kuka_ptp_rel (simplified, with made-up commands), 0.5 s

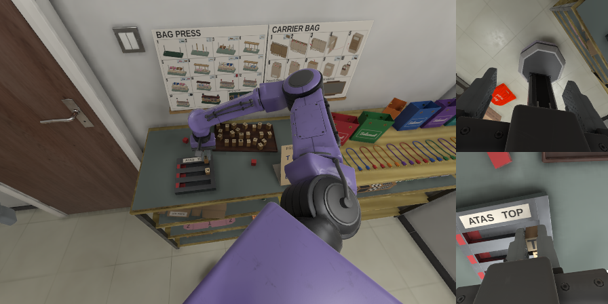R joints 112 57 46 101 -62 -74 97, 495 -322 79, 0 0 -100, -62 -78 0, 17. L joints 152 41 54 105 98 110 -166, 427 176 406, 0 0 -100, 0 -100 0, 94. Torso joints 776. Head -46 51. Camera 103 -55 686, 44 -45 -78, -72 -69 0

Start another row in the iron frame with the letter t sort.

R: PTP_REL {A1 -2.31, A2 -0.83, A3 -0.36, A4 -0.95, A5 -2.16, A6 3.09, A7 -0.55}
R: GRIP(0.0)
